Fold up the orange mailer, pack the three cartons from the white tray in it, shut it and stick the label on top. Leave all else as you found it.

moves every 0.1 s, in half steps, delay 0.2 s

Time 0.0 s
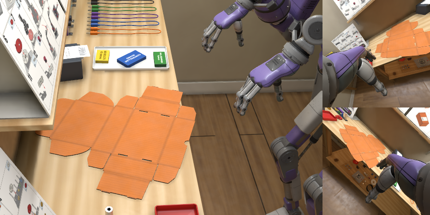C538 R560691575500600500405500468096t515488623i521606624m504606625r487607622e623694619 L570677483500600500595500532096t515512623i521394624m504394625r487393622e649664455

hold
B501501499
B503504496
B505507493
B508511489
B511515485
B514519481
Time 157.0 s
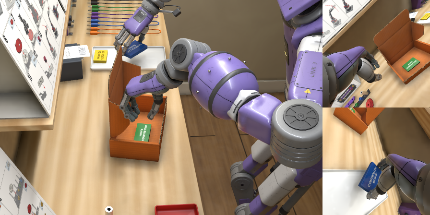C538 R485711602472595515442496419088t515496624i521598625m504599625r487593622e575644643 L498680472499600501596502473021t515471625i521436626m504435625r487435621e566634404

R553480414499478498500t500504501m500500501
R554486410499476498500i500496501
R554488410500476500500t500504501
R554488410500476500500t500507501i500494502m500499500
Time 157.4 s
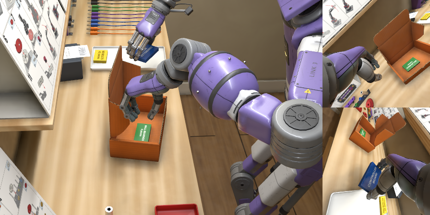C538 R496705584470595510456496410089t515495624i521599625m504600626r487593622e576642645 L498680472498600501596502473021t515471625i521436626m504435625r487435621e566634404

R553488409499476498500t500511502i500491502m500498500
R548490408499476498500t500516502i499489502m500496500
R539492405500478500500t501518502i499488502m500496500
R524496402500478500500t501520501i499486502m500495500
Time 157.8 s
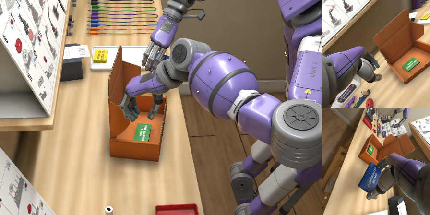C538 R507702565469595505473496404088t515496624i521598625m504600626r487593622e574646643 L498680472498600501596502473021t515471625i521436626m504435625r487435621e566634404

R508498400499478498500t501521501i499485502
R497502399499484498500m500495500
R492504396500492500500t501519501
R492504396e441546416
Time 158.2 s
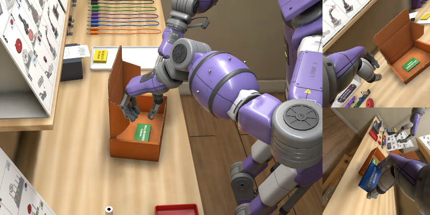C538 R511701544469595500489496401086t515498625i521599625m504599626r487593622e565657634 L498680472498600501596502473021t515471625i521436626m504435625r487435621e566634404

R490502397t501517501i500486501
R480504401i500487501m500496500
R467512404t501516501i500489501
R449526426t501515501i499490501m500497500
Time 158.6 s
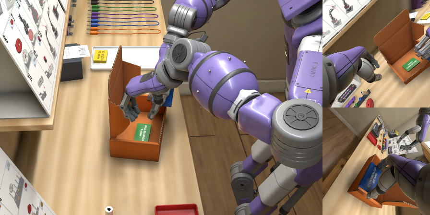C538 R508702522469595499491496401087t515497624i521598625m504599626r487593622e552667616 L498680472498600501596502473021t515471625i521436626m504435625r487435621e566634404

R437542449t500512501i499491501m500498500
R454568474t500510501i499492501
R478584490t500508501i500493501m500498500
R496570501t500507501i500494501m500499500
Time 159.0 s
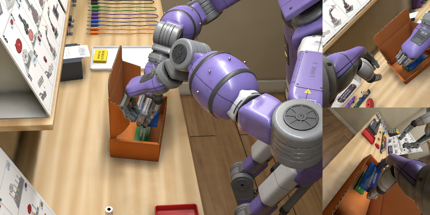C538 R497709507469595500491497401087t515497624i521598625m504599625r487593622e544671599 L498680472498600501596502473021t515471625i521436626m504435625r487435621e566634404

R501542504t500506501
R500522503i500495501
R500512500t500504501i500496501
Rt500502500i500499500m500499500
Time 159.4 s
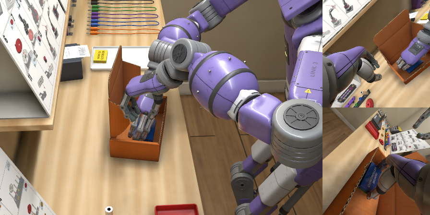C538 R496722507469595499491496401088t514496624i521598625m504600625r487593622e546675596 L498680472498600501596502473021t515471625i521436626m504435625r487435621e566634404

Rt501500500i500501500m500501500r500501500
Rt500499500m500502500r500502500
Rt500499500i500502500m500503500r500503500
Rt500498500i500502500m500503500r500503500
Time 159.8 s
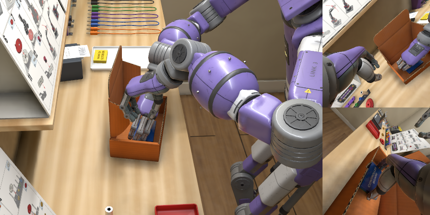C538 R496723507469595499491496401091t514494624i521600625m504600625r487594622e547675596 L498680472498600501596502473021t515471625i521436626m504435625r487435621e566634404

Rt500495499i500506499m500505500r500507500
Rt501494499r500508500
Ri500503500m500502500r500507500
Rt501499500r500505500
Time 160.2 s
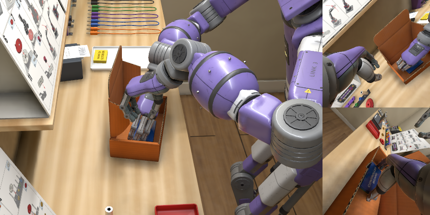C538 R496723507469595499491496401096t514491623i521605624m504605625r487600622e547675596 L498680472498600501596502473021t515471625i521436626m504435625r487435621e566634404

hold
hold
Ri500499500
hold
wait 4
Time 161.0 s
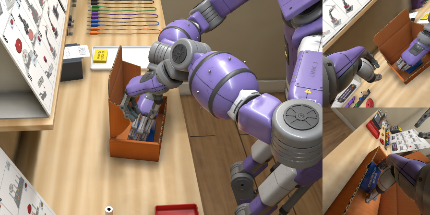C538 R496723507469595499491496401096t515488623i521605624m504606625r487607622e547675596 L498680472498600501596502473021t515471625i521436626m504435625r487435621e566634404

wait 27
R508456503
R519416507
R542408514
R562428523t500507502i500493502m500498500r500498500
R569452546500504497500t500513502i500487502m500492500r500492500
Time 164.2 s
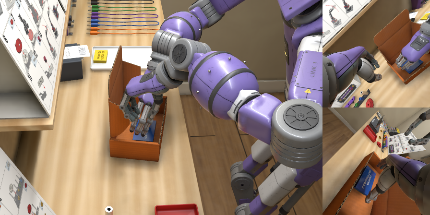C538 R499712508468595499491496401096t515488623i521605624m504606625r487607622e546674598 L498680472498600501596502473021t515471625i521436626m504435625r487435621e566634404

R565472568499510496500t500515501i500485501m500488500r500489500
R546488587496522495500t499511500i500489500m500488500r500489500
R524494598495532494500t499508499i500490499m500488500r500489500
R513496603496536493500t500504500i500496500m500488500r500489500
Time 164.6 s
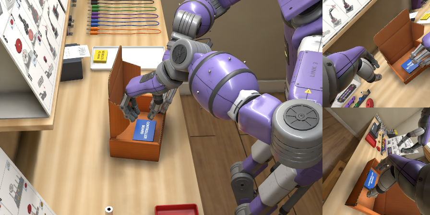C538 R512702519469595500485495401076t516502625i521591626m504596625r487597622e551672609 L498680472498600501596502473021t515471625i521436626m504435625r487435621e566634404

R510496603496536493500t500505500i500495500m500495500r500490500
R506498601495536494500t500504500m500495500r500496500
R499500599493536492500t500505500i500497500m500501500r500498500
R482502595493536492500t500499500i500499500m500498500
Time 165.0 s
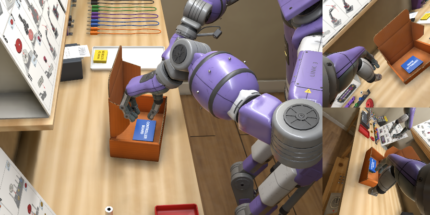C538 R516701540474597503460492409060t515509625i521583625m504585625r487584622e566667626 L498680472498600501596502473021t515471625i521436626m504435625r487435621e566634404

R464506590495536494500t500502500i500498500m500498500
R445512583495538494500t500509499i500494499m500495499
R431514576495538494500t500502500i500499500m500499500
R427516569495536494500t500498500i500503500e490492501
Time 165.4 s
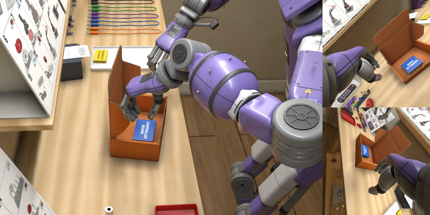C538 R511702561480598505437491423055t515511625i521581625m504582625r487583622e577657638 L498680472498600501596502473021t515471625i521436626m504435625r487435621e566634404

R424516568495536494500
R424516568495536494500i500502500
R426516567495536494500
R422514568495538494500
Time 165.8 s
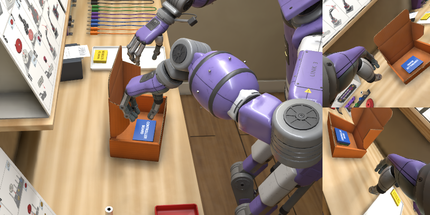C538 R495706576487599504418492443055t515512624i521582625m504582625r487583622e576654639 L498680472498600501596502473021t515471625i521436626m504435625r487435621e566634404

R424516568496538495500
R426514567496536495500
R424516568495536494500
R424516568495536494500
